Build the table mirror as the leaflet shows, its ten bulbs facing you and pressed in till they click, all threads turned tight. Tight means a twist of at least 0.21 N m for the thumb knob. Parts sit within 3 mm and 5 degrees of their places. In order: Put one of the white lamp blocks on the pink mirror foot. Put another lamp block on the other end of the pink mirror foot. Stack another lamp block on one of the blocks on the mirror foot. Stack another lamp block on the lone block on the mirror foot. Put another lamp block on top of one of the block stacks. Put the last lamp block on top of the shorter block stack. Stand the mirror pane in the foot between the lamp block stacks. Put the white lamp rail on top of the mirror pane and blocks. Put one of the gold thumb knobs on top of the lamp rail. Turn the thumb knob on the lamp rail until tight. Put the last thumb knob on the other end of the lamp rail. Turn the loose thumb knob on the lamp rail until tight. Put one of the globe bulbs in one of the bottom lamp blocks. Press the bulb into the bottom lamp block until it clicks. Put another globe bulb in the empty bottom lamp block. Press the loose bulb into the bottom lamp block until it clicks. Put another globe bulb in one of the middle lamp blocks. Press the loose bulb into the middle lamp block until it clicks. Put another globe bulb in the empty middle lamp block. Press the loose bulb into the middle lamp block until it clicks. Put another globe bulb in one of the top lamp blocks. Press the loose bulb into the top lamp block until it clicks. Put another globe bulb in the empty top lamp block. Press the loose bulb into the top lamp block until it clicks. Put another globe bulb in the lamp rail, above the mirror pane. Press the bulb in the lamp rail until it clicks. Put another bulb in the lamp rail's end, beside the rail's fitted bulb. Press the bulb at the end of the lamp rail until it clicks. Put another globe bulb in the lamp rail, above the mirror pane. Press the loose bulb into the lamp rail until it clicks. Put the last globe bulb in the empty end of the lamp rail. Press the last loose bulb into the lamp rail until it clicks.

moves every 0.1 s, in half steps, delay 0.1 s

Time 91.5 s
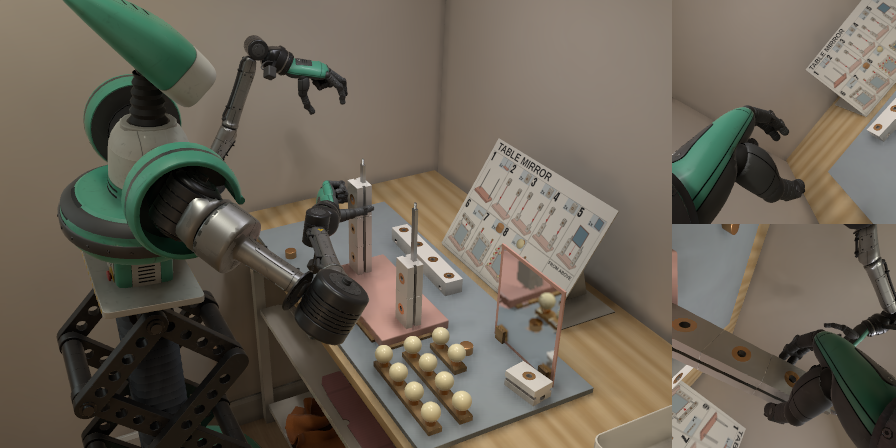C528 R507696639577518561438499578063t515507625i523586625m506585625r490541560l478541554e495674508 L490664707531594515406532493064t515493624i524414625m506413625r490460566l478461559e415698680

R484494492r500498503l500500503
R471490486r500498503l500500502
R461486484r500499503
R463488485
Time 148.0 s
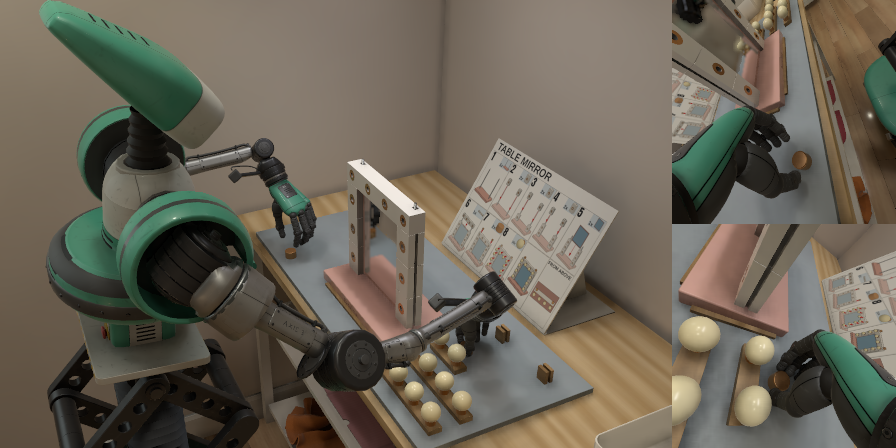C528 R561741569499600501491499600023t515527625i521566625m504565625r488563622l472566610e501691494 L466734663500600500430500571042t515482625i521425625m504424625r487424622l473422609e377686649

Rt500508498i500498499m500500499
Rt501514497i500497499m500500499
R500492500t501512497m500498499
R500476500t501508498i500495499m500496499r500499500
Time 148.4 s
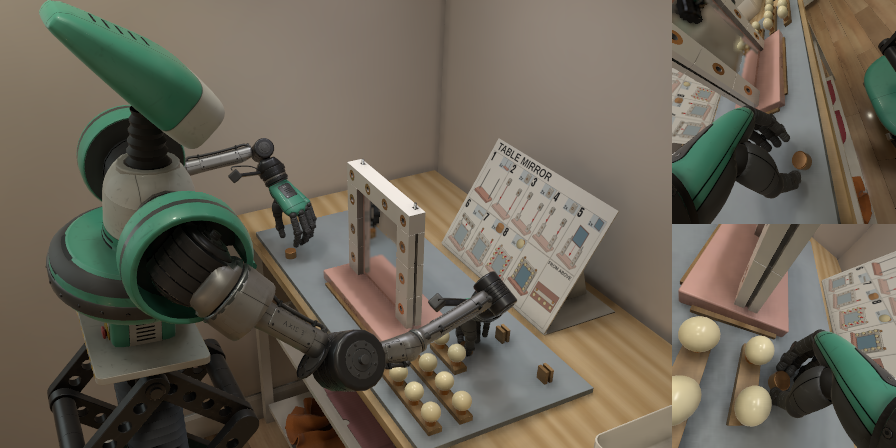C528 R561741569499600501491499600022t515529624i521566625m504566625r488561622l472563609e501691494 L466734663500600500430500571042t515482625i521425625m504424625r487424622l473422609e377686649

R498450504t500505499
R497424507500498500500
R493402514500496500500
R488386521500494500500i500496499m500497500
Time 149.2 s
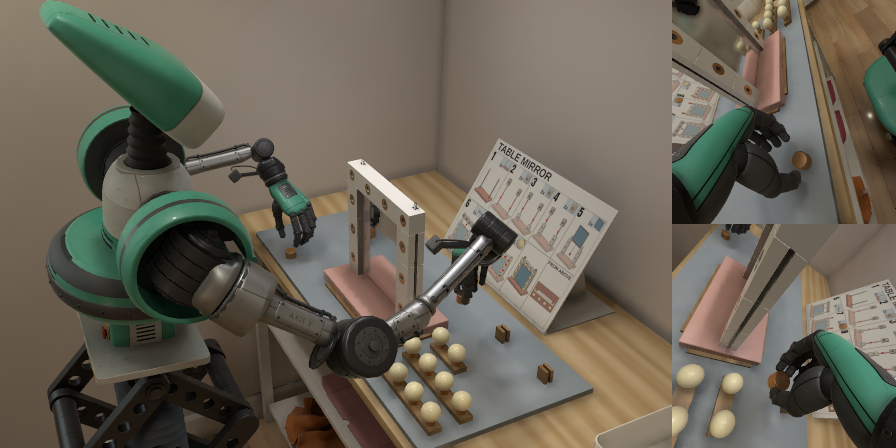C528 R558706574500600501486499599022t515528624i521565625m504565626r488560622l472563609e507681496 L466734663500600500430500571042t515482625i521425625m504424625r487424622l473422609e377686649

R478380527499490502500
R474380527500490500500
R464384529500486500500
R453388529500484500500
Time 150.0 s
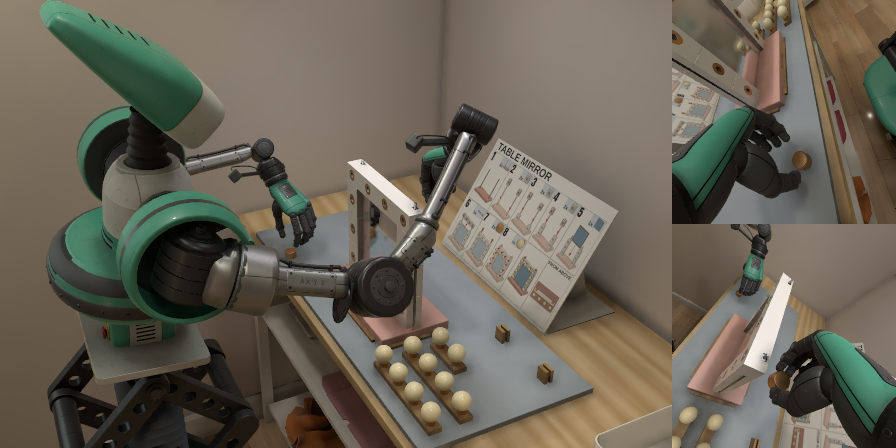C528 R540663586500600500464500593022t516529624i521565625m504565626r488560622l472563609e513662509 L466734663500600500430500571042t515482625i521425625m504424625r487424622l473422609e377686649

R473502510499490502500i499495499m500497498
R490506502t500506499i499496499
hold
Ri500496499
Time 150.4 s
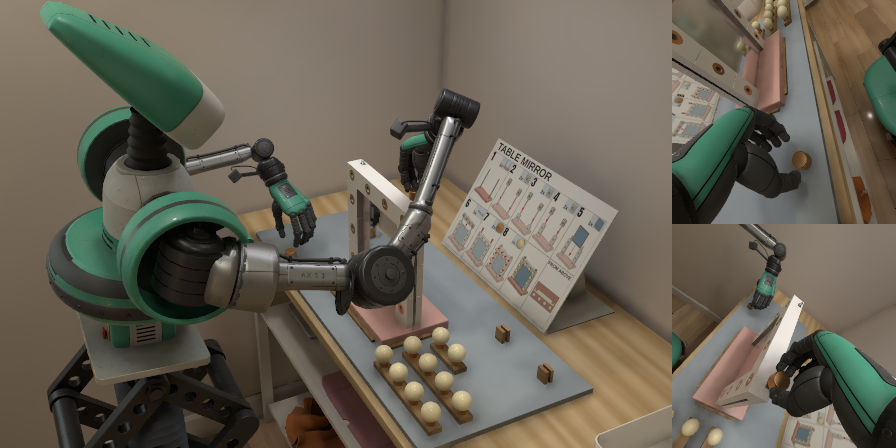C528 R534662588500600500458500591022t516528624i520565625m504565625r488560622l472563609e513663510 L466734663500600500430500571042t515482625i521425625m504424625r487424622l473422609e377686649

Rt500507498
R500500500
R500502500
R498506499503500499500
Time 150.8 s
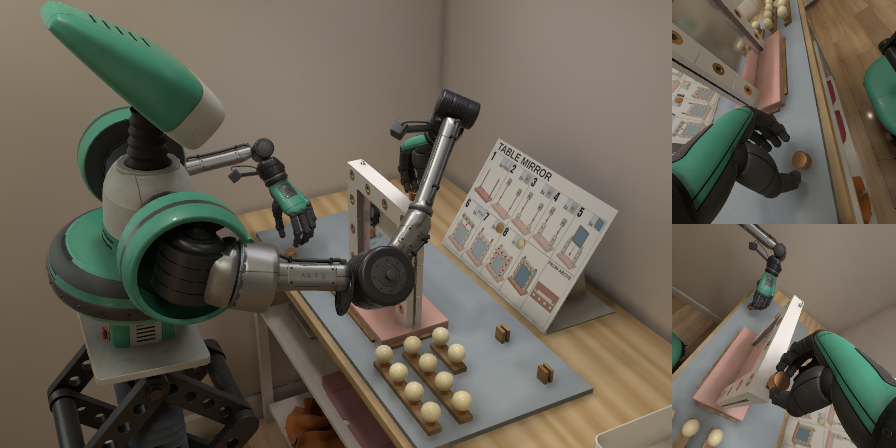C528 R534662588500600500459500591022t515528624i521565625m504565625r488560622l472563609e513663510 L466734663500600500430500571042t515482625i521425625m504424625r487424622l473422609e377686649

R498508499
R498510499503498499500
R498510499
R498512499
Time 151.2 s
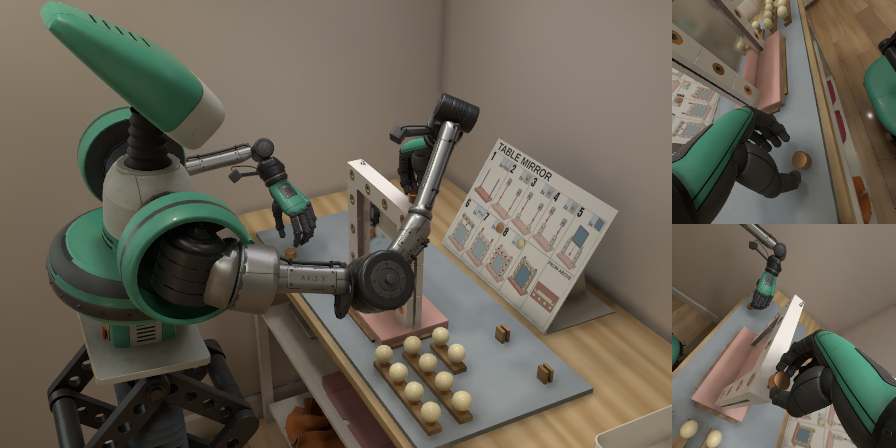C528 R534664588500600501458499591022t515528624i521565625m504565625r488560622l472563609e513665509 L466734663500600500430500571042t515482625i521425625m504424625r487424622l473422609e377686649

R500510500
R500512500
R499510502
R499508502
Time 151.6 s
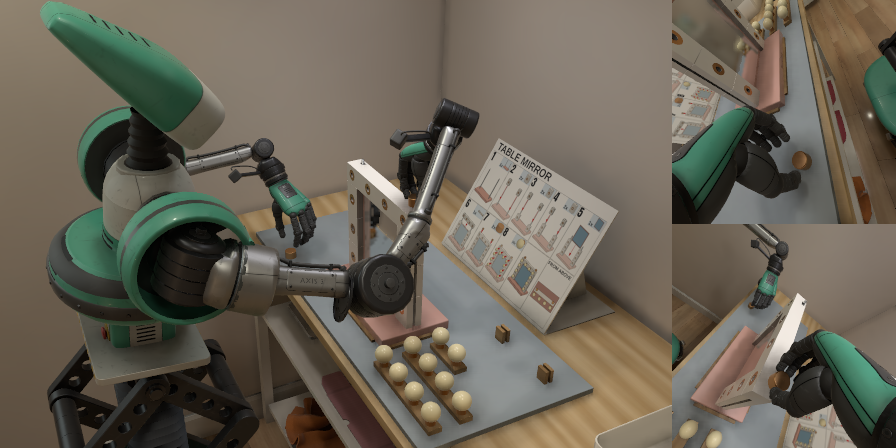C528 R534667588500600501458499591022t515528624i521565625m504565625r488560622l472563609e513666508 L466734663500600500430500571042t515482625i521425625m504424625r487424622l473422609e377686649

hold
R499498502t500510498i500496499
hold
hold
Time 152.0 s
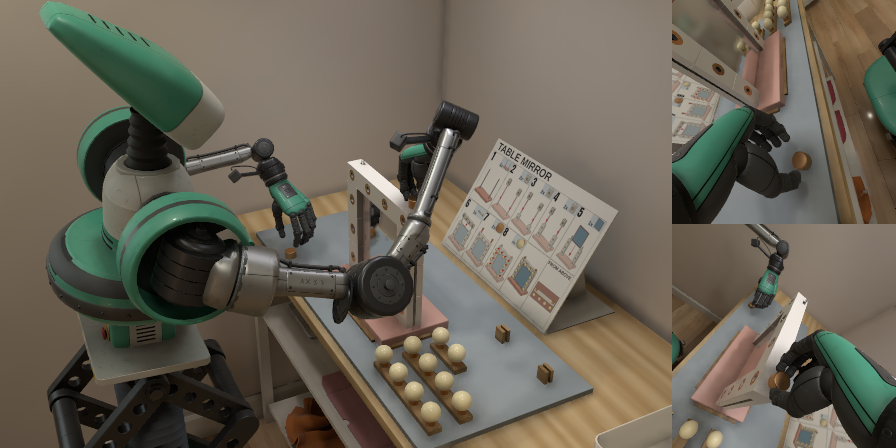C528 R534667588500600501458499591022t515528624i521564625m504565625r488560622l472563609e513666508 L466734663500600500430500571042t515482625i521425625m504424625r487424622l473422609e377686649

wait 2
R499500502
R486500496t500506499i500498499m500499500
R458500485t500501500i500499500m500499500
R445500472t501499500i500502500m500501500r500501500l500501500e500522458
R460500463t501497500m500501499r500502500l500502500e506510450
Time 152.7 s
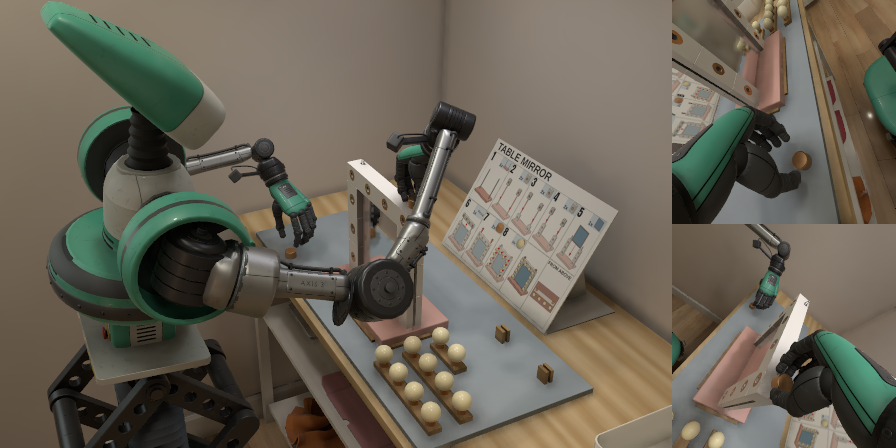C528 R529667587501600501458499591020t515529624i521563625m504565625r487562622l472563609e512669505 L466734664500600500430500571042t515482625i521425625m504424625r487424622l473422609e377686649

R493500468t500496500i500504500m500503500r500500499l500503500
R526500488t500496500i500504500m500503500r500501499l500503500
R547500509t500495500i500505500m500504500r500505499l500508500
R559502519t500497500m500504500r500504498l500508500
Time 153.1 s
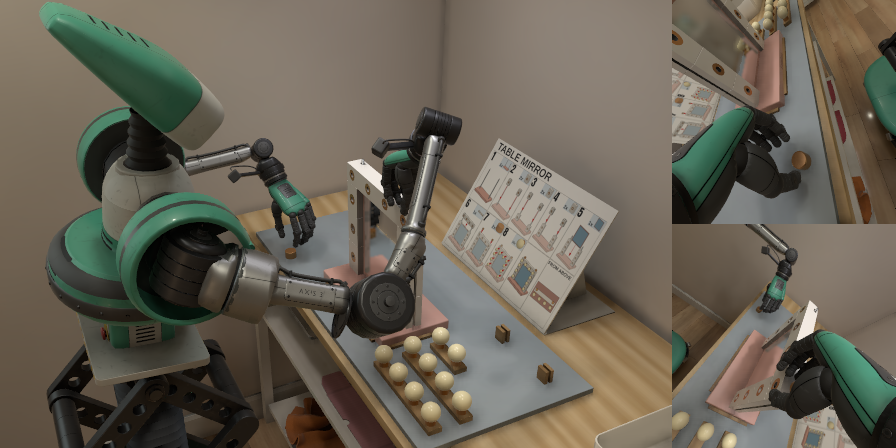C528 R528667583500600502457499590029t515524624i521568625m504568625r488571623l472566610e513668502 L466733663500600500430500571042t515482625i521425625m504424625r487424622l473422609e376686649

R560502522r500500498
R556500522m500498500r500500499
R538498522i500499500
R509498519r500499501
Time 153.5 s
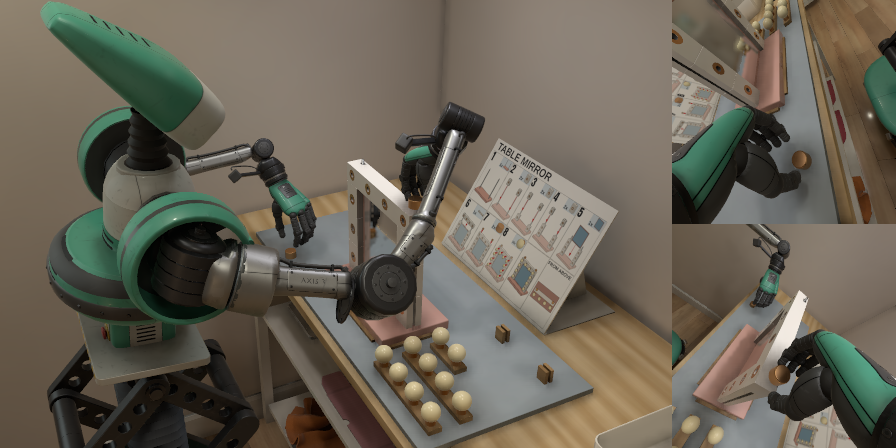C528 R538667588500600501457499590036t515522624i521575625m504572625r488573621l472574610e514662508 L466734663500600500430500571042t515482625i521425625m504424625r487424622l473422609e377686649

R470498508i500496500
R428498484i500499500
R420498463
R446500455i500501500
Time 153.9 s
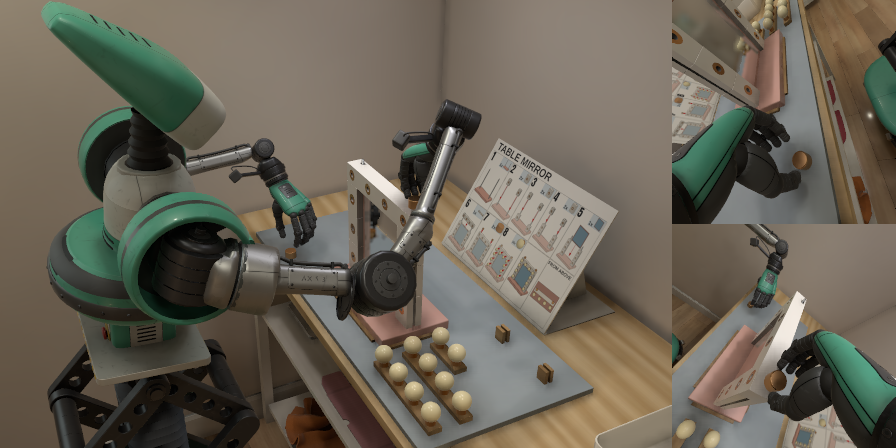C528 R530667588501600501458499591034t515522624i521570625m504571625r488572622l472574610e513668504 L466734664500600500430500571042t515482625i521425625m504424625r487424622l473422609e377686649

R489500466
R525502490
R543502512
R552500522
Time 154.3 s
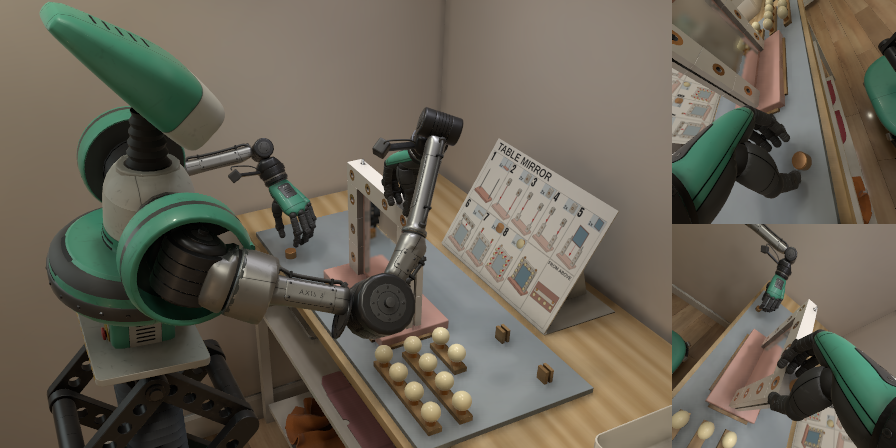C528 R529667583500600502457499590034t515522624i521571625m504571625r488575622l472574610e513668502 L466734663500600500430500571042t515482625i521425625m504424625r487424622l473422609e377686649

R555500524r499495499
R556500522
R538500522m500496499
R508498521i499496500m500499500
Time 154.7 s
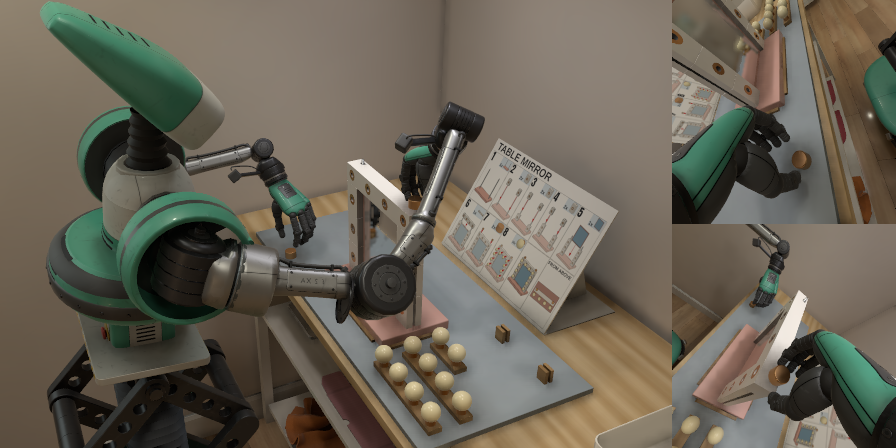C528 R538667588500600501457499590036t515522624i522575626m504571625r487571622l472574610e514663508 L466734663500600500430500571042t515482625i521425625m504424625r487424622l473422609e377686649

R467498509i499496500
R426498483i500499500r500501500
R419500462
R449500454
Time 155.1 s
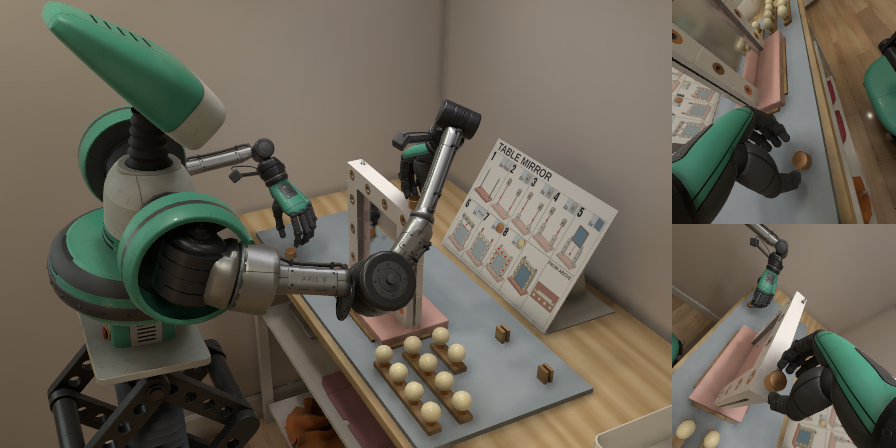C528 R533667589500600501458499591034t515522624i521571626m504571625r487571622l472574610e513665507 L466734664500600500430500571042t515482625i521425625m504424625r487424622l473422609e377686649

R491500467
R526500492
R543500512
R552500520r500497500
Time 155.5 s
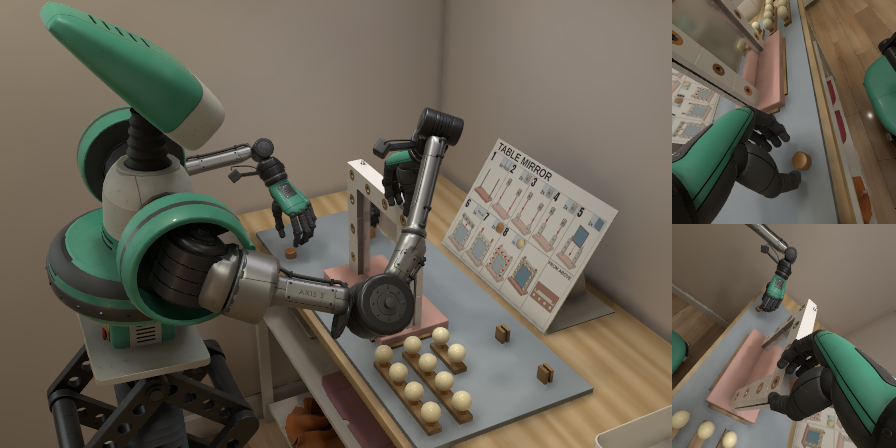C528 R528667582501600502458499591034t515522624i521571625m504571625r487575622l472574610e513669501 L466734663500600500430500571042t515482625i521425625m504424625r487424622l473422609e377686649

R554500521r500495499
R553500523
R538500522m500495499
R509500522m500499499r500501500
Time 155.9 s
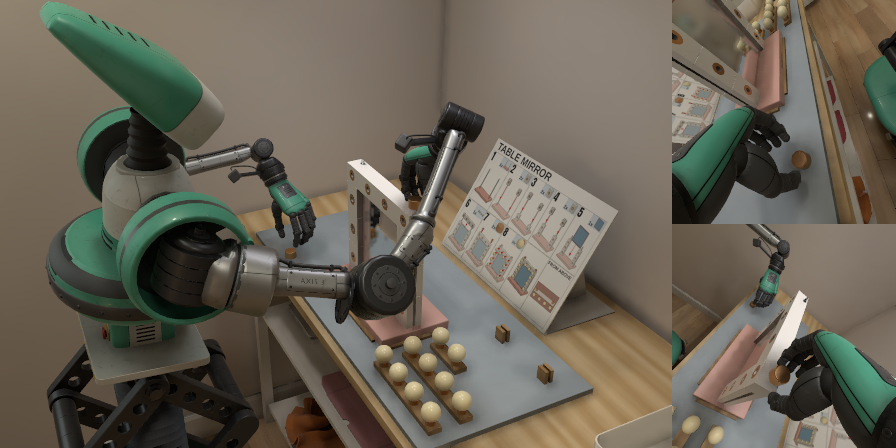C528 R538667588500600501457499590036t515522624i522575626m504572625r487571621l472574610e514663508 L466734663500600500430500571042t515482625i521425625m504424625r487424622l473422609e377686649

R469500510i499496499
R426498483i500499500m500501500e496534467
R419498462e495540449
R446500455i500501500
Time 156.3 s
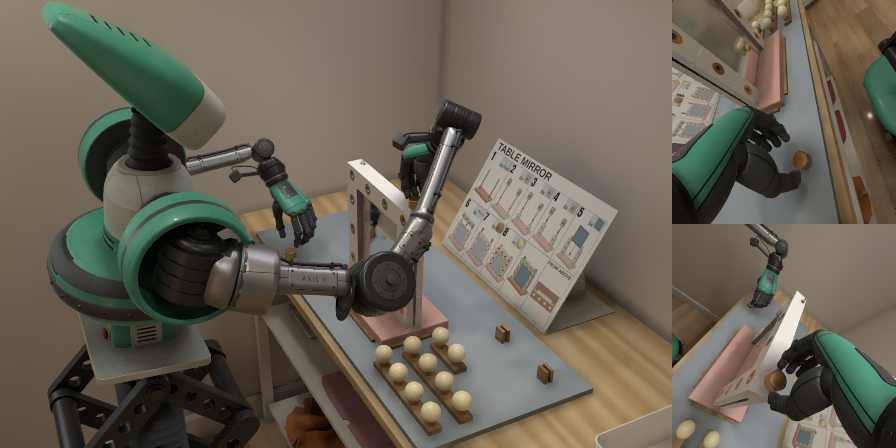C528 R530667587501600501458499591034t515522624i521571625m504571625r487572621l472574610e513667504 L466734664500600500430500571042t515482625i521425625m504424625r487424622l473422609e377686649

R491502467
R527502490
R543500512
R552500522r500497500
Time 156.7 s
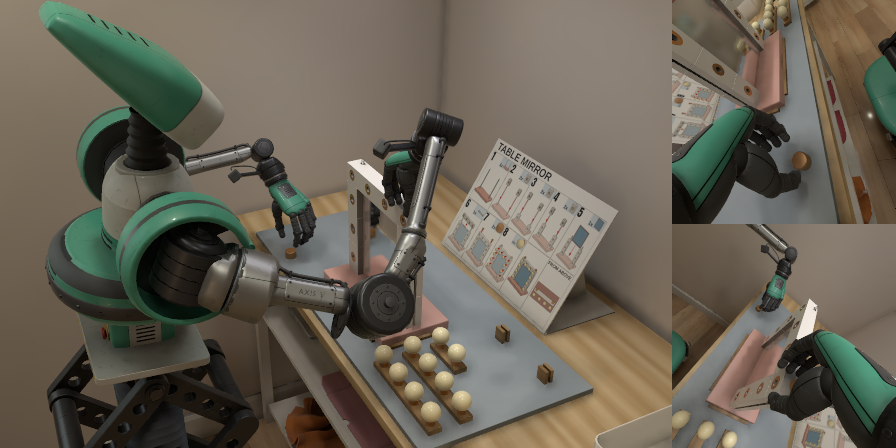C528 R529667583500600502457499590034t515522624i521571625m504572625r488576622l472574610e513668502 L466734663500600500430500571042t515482625i521425625m504424625r487424622l473422609e377686649

R553500523
R553500523r500497500
R538498522i500499500m500495499r500499500
R509498522m500498500
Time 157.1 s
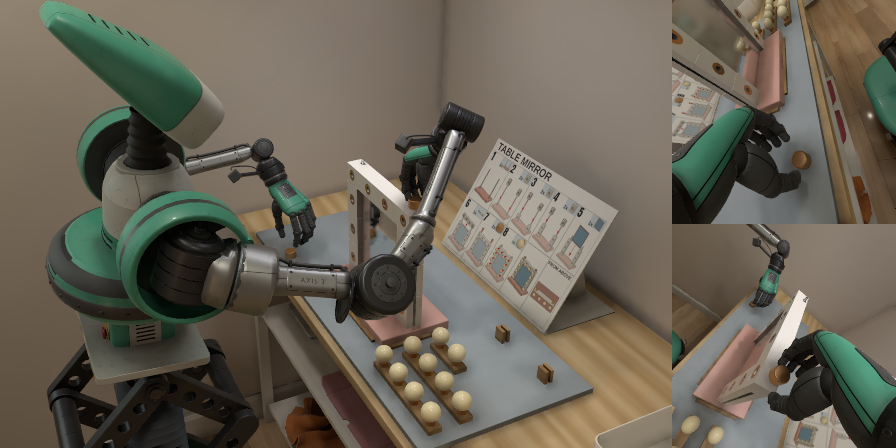C528 R538667588500600501457499590037t515522624i521575626m504572625r488571622l472574610e514662508 L466734663500600500430500571042t515482625i521425625m504424625r487424622l473422609e377686649

R467498509i500497500r500501500
R426498483i500499500m500501500
R419500462
R446500455
